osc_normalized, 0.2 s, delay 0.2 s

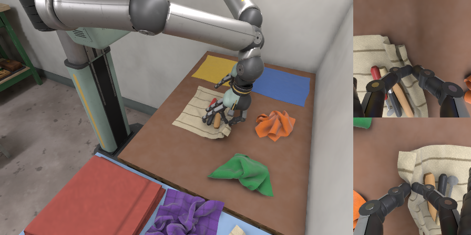R 640 -83 872, -11 0 -99, -99 -9 11, 0, tips 0 -11 145, 23 87 141, 0 6 147, -23 87 141. L 622 109 864, -5 1 -100, 98 -17 -5, 0, tips 0 8 145, 23 -91 138, 0 -6 146, -23 -91 138. Base. Camera 726 -655 1429, -34 63 -70, 89 45 -2

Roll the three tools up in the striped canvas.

[0.000, 0.000, 0.000, 0.000, 0.000, 0.000, 1.00, 0.000, 0.000, 0.000, 0.000, 0.000, 0.000, 0.000, 0.000, 0.000, 0.000, 0.000, 0.000, -0.002, -0.022, -0.025, -0.005, -0.026, -0.060, 1.00, 0.000, 0.000, 0.000, 0.000, 0.000, 0.000, 0.000, 0.000, 0.006, 0.000, 0.000, 0.000, 0.000, 0.000, 0.000]
